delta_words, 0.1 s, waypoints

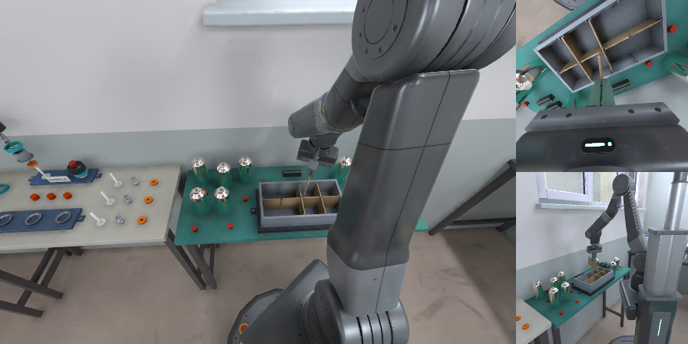R 177 560 488, 0 99 10, -95 -3 31, 2. Base. Camera 745, 0 75 66, 100 0 0

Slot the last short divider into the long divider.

R left 52 down 16 near 30 tipnear 1 ccw 13 tipright 1 close 2 B500500500
